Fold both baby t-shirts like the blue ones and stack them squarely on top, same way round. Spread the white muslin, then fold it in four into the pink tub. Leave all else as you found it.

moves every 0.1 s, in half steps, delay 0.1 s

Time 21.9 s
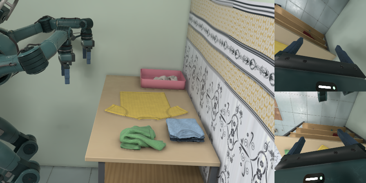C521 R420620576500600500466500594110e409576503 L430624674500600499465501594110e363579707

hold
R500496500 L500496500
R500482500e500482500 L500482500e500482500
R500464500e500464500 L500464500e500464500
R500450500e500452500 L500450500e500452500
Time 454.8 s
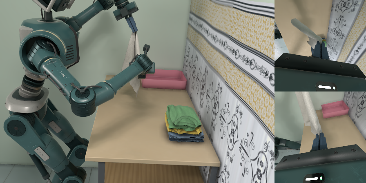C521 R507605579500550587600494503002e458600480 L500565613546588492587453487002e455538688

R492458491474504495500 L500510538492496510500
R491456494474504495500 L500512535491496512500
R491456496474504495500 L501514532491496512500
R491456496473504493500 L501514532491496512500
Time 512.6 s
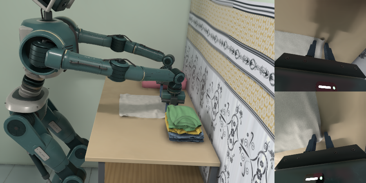C521 R548662582497599512600503501027e483595546 L546664644497600497600503501026e477592662

R501504502
hold
hold
hold
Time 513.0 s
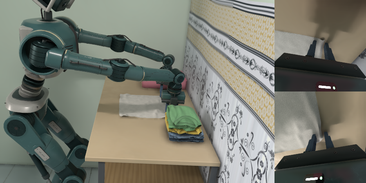C521 R548663582497599512600503501027e482595547 L546664644497600497600503501026e477592662

R500502500500500500494 L498506501498500501494
R497502499500500500488 L496506500500500500489
R495502499 L496506500
R497502499500500500493 L497506499500500500494
R497502499 L496506500
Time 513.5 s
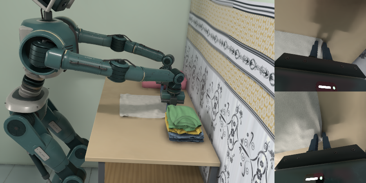C521 R548663582497599512600503501015e483595544 L546663644497600497600503501015e476591663

R496502500500500500497 L496506500498500501497
L495506499
R497502499 L495506499500500500500
R496502500 L493506500
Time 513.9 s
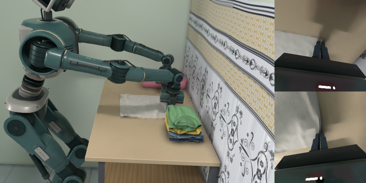C521 R547663582497599512600503501005e483595542 L545663644496600496600504501004e476591664

hold
R497502499 L496506500
R499502498501500502495
hold
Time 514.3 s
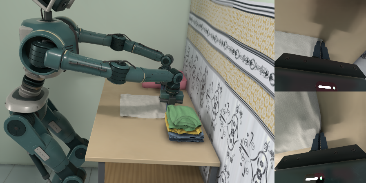C521 R546663582497599512600503501004e483595540 L544663644497600497600503501004e476591666

R500502500500500500500
hold
hold
hold
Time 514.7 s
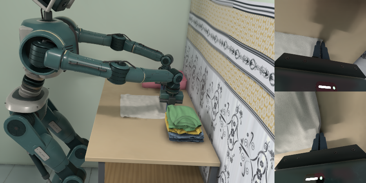C521 R546663582497599512600503501002e483595540 L544663644497600496600503501004e476591666

hold
R497490499499500498500 L494494501501500497500
R493476500499500494500 L488480500501500495500
R487464501499500491500 L486466499502500492495e493464546
R484460500502500492500 L485458498504500491500e493460542
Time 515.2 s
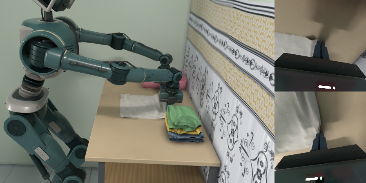C521 R545661582498599512600501501002e483595536 L543662644499600497600501501003e475589671

R486462499502500492500 L486462499505500492500e488472538
R488468500500500493500 L488470500503500493500e488482531
R491482501 L493482500e492486517
hold
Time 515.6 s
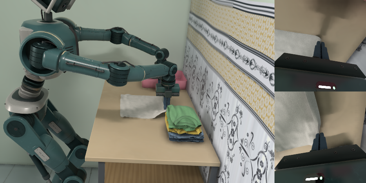C521 R542653582505599512600495501002e484592526 L540654644505600500600495501002e473583679

hold
L500504500500500500500
hold
hold
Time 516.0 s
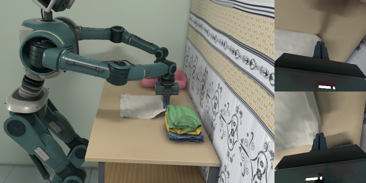C521 R542652582505599512600495501002e484591526 L540653644505600500600495501002e473582679

hold
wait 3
R490484499500500496500 L490484499501500495500
R480468498501500490500 L478468499504500491500
R472460496500500488500 L471458499503500489500
